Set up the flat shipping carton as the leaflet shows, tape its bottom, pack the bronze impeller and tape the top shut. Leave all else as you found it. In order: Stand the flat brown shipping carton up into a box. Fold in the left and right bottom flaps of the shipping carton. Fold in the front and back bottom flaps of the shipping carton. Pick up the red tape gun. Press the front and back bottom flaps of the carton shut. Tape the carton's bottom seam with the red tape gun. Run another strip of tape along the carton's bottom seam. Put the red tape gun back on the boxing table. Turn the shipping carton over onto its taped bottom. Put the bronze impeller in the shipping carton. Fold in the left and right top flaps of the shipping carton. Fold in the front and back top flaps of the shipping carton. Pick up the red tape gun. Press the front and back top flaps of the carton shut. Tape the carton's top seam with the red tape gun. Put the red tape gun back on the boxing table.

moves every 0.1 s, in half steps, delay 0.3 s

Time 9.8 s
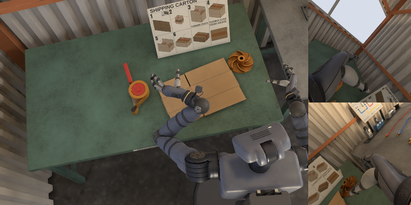C567 R609880437434529570573502568096t515488623i521606624m504606625r487607622l472604602e645920330 L476833422472510595595519526096t515512623i521394624m504394625r487393622l472396602e466895365

hold
R500498500 L500498500
R500490500e500492500 L500490500e500492500
R500482500e500480500 L500482500e500482500
R500472500e500472497 L501472498e498472499
R500466500e500464497 L501466498e498464499
R500458500e500458500 L500458500e500458500
R500450500e501456506 L500452500e502454504
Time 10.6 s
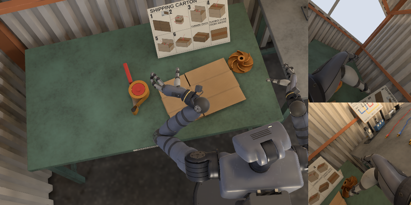C567 R609878437434528570573502568096t515488623i521606624m504606625r487607622l472604602e645918330 L476831422472510595595519526096t515512623i521394624m504394625r487393622l472396602e466893365

R498446499e501456508 L500446500e504452508
R500448500e501456506 L500448500e502454507
R500456500e500458500 L500456500e500456500
R501458498e500458497 L498458499e498458499
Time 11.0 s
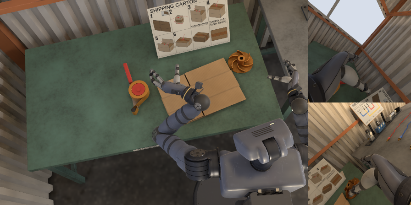C567 R609869437434528570573502568096t515488623i521606624m504606625r487607622l472604602e645910331 L477822422472510595595519526096t515512623i521394624m504394625r487393622l472396602e466884365

R501458498e498458499 L498458499e500458500
R500456500e500458500 L500456500e502458501
R500460500e500458500 L500458500e500458500
R500462500e501460498 L500460500e498460499
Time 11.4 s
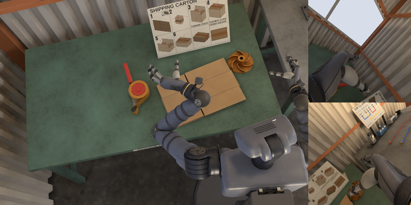C567 R609859437434529570573502568096t515488623i521606624m504606625r487607622l472604602e645900332 L476812422472510595595519526096t515512623i521394624m504394625r487393622l472396602e466875366

R500462500e500460497 L500462500e500462497
R500458500e500458500 L500458500e500458500
R500458500e500458500 L500460500e498458499
R500456500e500458500 L501458498e500458500
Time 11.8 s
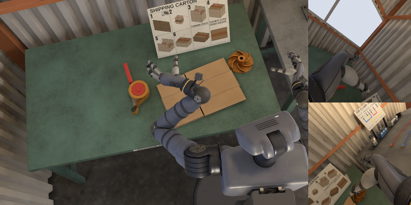C567 R609850437434529570573502568096t515488623i521606624m504606625r487607622l472604602e645892332 L476803422472510595595519526096t515512623i521394624m504394625r487393622l472396602e466866366

R500456500e499458502 L501456498e502456501
R500458500e500458500 L500456500e500458500
R500458500e500458500 L500458500e500458500
R500458500e500458500 L500458500e500458500
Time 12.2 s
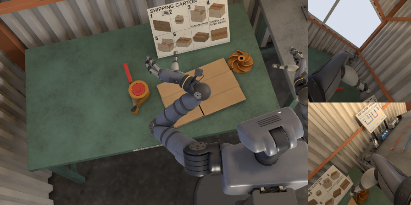C567 R609841437434529570573502568096t515488623i521606624m504606625r487607622l472604602e645883332 L476794422472510595595519526096t515512623i521394624m504394625r487393622l472396602e466857366

R500458500e500458500 L500458500e500458500
R500458500e501458498 L500460500e498460499
R500458500e501458498 L500458500e500458500
R498458499e498458499 L500458500e500458500
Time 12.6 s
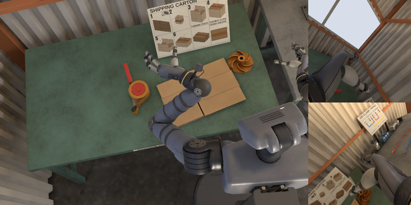C567 R609832437434529570573502568096t515488623i521606624m504606625r487607622l472604602e645873332 L476785422472510595595519526096t515512623i521394624m504394625r487393622l472396602e466848366

R500460497e500458497 L500460500e498458499
R501460498e501458498 L500458500e500460500
R500460500e500458500 L500458500e500460500
R500462500e500460497 L501462498e498462496
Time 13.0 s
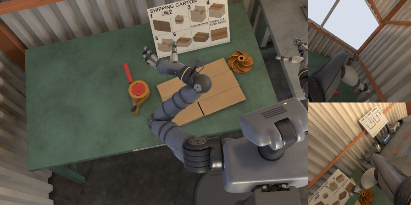C567 R609823437434528570573502568096t515488623i521606624m504606625r487607622l472604602e645864332 L476776422472510595595519526096t515512623i521394624m504394625r487393622l472396602e466838366

R500468500e499460492 L500470500e498464490
R500476500e499468492 L498478499e498472490
R500486500e499482494 L498486499e499484494
Le500494500
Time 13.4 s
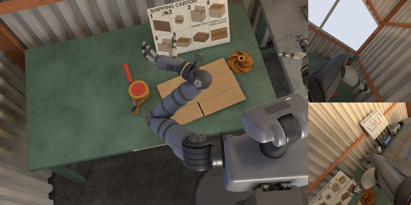C567 R609815437434529570573502568096t515488623i521606624m504606625r487607622l472604602e645856331 L477767422472510595595519526096t515512623i521394624m504394625r487393622l472396602e466830366

L502498501
hold
hold
hold
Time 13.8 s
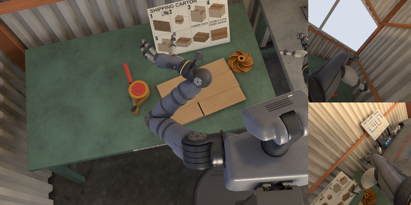C567 R609812437434529570573502568096t515488623i521606624m504606625r487607622l472604602e645851330 L476764422472510595595519526096t515512623i521394624m504394625r487393622l472396602e466826365

Lt501500500i500499500
Lt524485503i501491496m500495499r500499500
Lt552455494i502480490m500483497r499490497l499497498
Lt558426475i505465476m500470490r498479491l496495496
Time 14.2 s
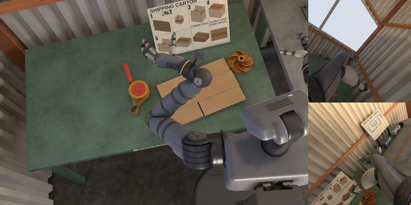C567 R609812437434528570573502568096t515488623i521606624m504606625r487607622l472604602e645851330 L477764422472510595595519526096t515512623i521394624m504394625r487393622l472396602e466826365

Lt530411456i505468475m500463481r496475486l491488490
Lt494426457i503482483m501476486r496475481l489482483
Lm501487490r497484486
Lt483481489i501498497m500493493r499489490l496492491
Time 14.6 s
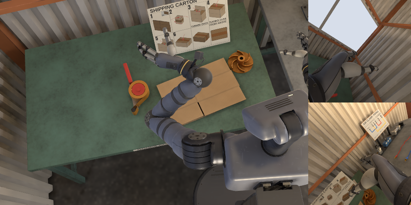C567 R609812437434528570573502568096t515488623i521606624m504606625r487607622l472604602e645851330 L477764422472510595595519526074t575458611i524368609m504370619r486378616l470394601e466826365

Lt492492494l498497496
Rt502501500i500501500 Lt494496498m500496496r500498498l499498497
Rt524515503i501509496m500505499r500501500 Lt496498500i500497496
Rt552545494i502520490m500517497r499510496l499503498
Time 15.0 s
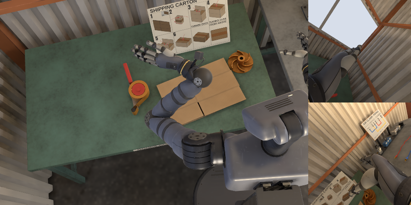C567 R609812437434528570573502568096t515488623i521606624m504606625r487607622l472604602e645851330 L477764422472510595595519526030t560399576i526360601m504349604r483356598l461379588e466826365

Rt558573475i505535476m500530490r498521491l496505496
Rt530589456i505532475m500537481r496525486l491512490 Lt501500500
Rt494574458i503518483m501529481r496525482l489518483
Rt479544474m501515488r497516487 Lt499500500
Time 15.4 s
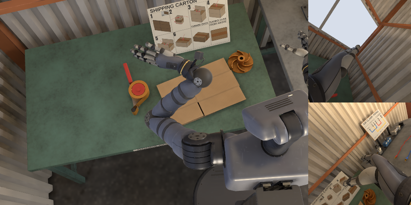C567 R609812437434529570573502568089t554513623i522618619m504618624r487612620l472605602e645851330 L477764422472510595595519526028t556396575i526359601m504346602r483355598l461380588e466826365

Ri501502497m500506494r499511490l496508491 Lt497499500
Rt489507497l498503496
Rl499502497 L500502500t496498500
R497504500497498500500i500503496 L503508500497502497500t501500500e510510498
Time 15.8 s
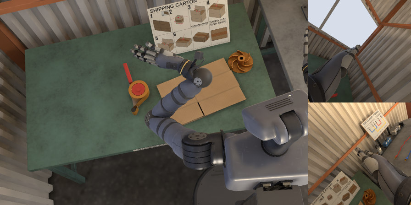C567 R609811437434528570573502568032t563599577i526640601m505652604r483641601l461621588e645851330 L477764422472510595595519526029t557397575i526359601m504346602r483355598l461379588e466826365

R496510502493496502500 L507520501495506493500e526526493
R496518505488494505500t500501499 L513538503490512487500e548546485
R495526506482492509500 L518556507486516483500t502501500e569558476
R494532508478488511500 L522568508482520478500t501500500e581562468
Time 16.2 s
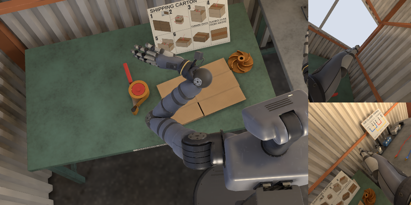C567 R609812437434529569573503569028t555603575i527641601m504653602r483644598l461620588e645851330 L477765422473511596595518525028t554396575i526359601m504346602r483355598l461379588e467827365

R491536508478488511500 L524576509482522475500e586560462
R491538508477488509500t501500500 L524578509482522475500t499500500e573548459
R489538507475486511500 L524578509481522476500t501500500e540532461
R489536507475486511500 L524578509479522475500t499499500e513520462
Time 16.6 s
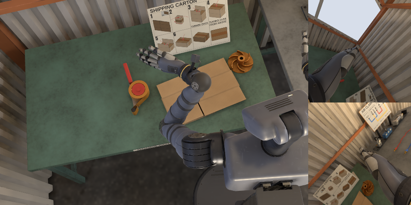C567 R607818439427533560567517572028t556604574i526641601m504653602r483645598l461620588e648850333 L481778424488525596599506511029t557396575i526359601m505346602r483355598l461379588e480838360

R490538510475488511500t499500500 L524580509479522475500t500499500e509518461
R490538510477488509500t498501500 L522580511479522475500e499516460
R491538508477486509500t498501500 L522580511479522475500t501500500e486512460
R491538508475486511500t499500500 L522580511479522475500t498499500e491512461
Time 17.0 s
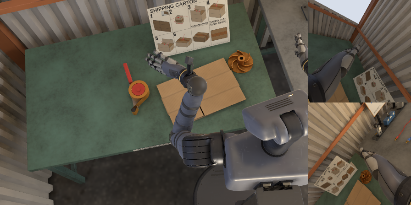C567 R604826440419536546558535574028t557603574i526641601m504653602r483645598l461621588e651848336 L488796426510539591599488494029t556396574i526359601m505346602r483355598l460379588e490846351

R488538508475488511500 L524580509480522473500t497499500e505514463
R488538508475488511500 L525580510480522473500t498499500e502510466
R491540508477488509500 L524580512479524475500e481502466
R491540508477486509500 L523580513481524476500e482502472
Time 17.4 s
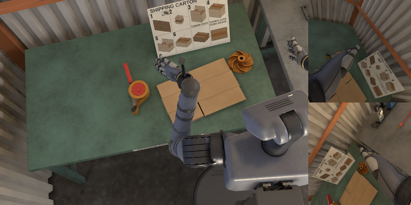C567 R602835441412535532547553571028t555604574i526641601m504653602r483645598l460621588e653846340 L494814427532549581593469482028t557396574i526359600m505346602r483355598l460379588e489849342

R488540508475486511500t500501500 L521582512481522476500e496504476
R488538511475488511500 L524582512479522475500t501500500e506506484
R490540510477488509500 L524580512479522475500
R490542510477488509500 L524582512481522476500
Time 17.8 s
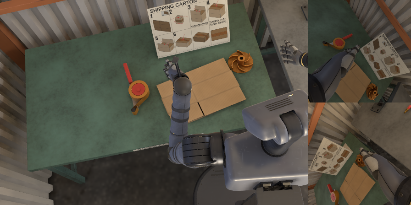C567 R599843442407532517535568564028t556603574i526641601m504653602r483645598l460621588e653845345 L500831429555551566581449473028t556396574i526359600m505346602r483355598l460379588e487851335

R488538508477488509500 L524580512481522476500
R489534507478488508500 L522574511482520478500t498500500
R492528506484490507500 L516560508487516481500
R495520503488494505500 L511540506492510488500t499500500
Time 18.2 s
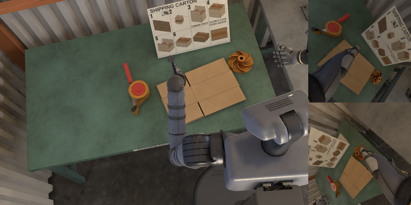C567 R597852444403526503524581553028t556604574i526641601m504653602r483645598l460621588e651844352 L506849431573548548565431470029t557396574i526359600m505346602r483355598l460379588e488852332

R497512500 L507522504495506493500
R500504500497498500500
R500500500 L501502498t498499500
L500500500499500502500t499499500
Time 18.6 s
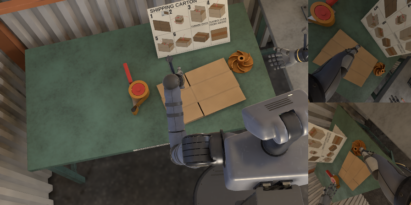C567 R595857445402521494516588545028t556604574i526641601m504653602r483645598l460621588e649842357 L510860433583542535553421470029t557397574i526359600m505346602r483355598l460379588e489852333

Lt501500500
hold
Lt500501500 B499500502
Lt499500500l500498497 B495500514
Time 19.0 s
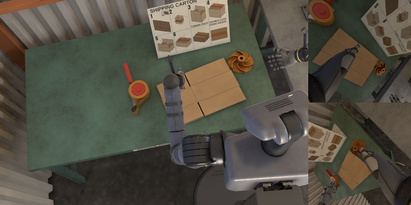C567 R595857445402521493515588544028t556604574i526641601m504653602r483645598l460621588e648842358 L510861433584543534553420471028t555396574i526359600m505346602r483355598l460379587e489852334

B488500532
R495498496 L497498495 B481499549
L494498492 B478499557
B479499556
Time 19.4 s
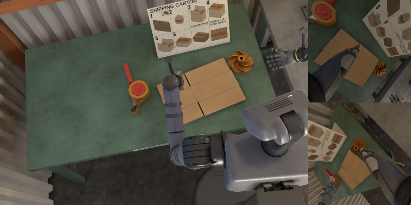C567 R592858445403520491514588545028t556604574i526641601m504653602r483645598l460621588e648842358 L507861430583543536554420472029t556396574i526359600m505346602r483355598l461379587e489852332

R500498500 B483499545
B489500527
R505504507
R506504505 L505500507
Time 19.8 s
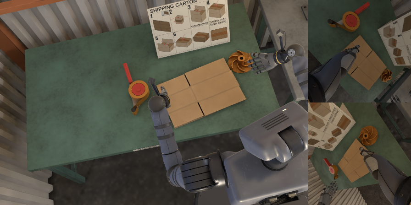C567 R569857437405521475507588547028t556604574i526641601m504653602r483645598l460621588e639842362 L487860409576543549557420481028t555396574i526359600m505346602r483355598l461379588e486852312

hold
L500500500
hold
hold
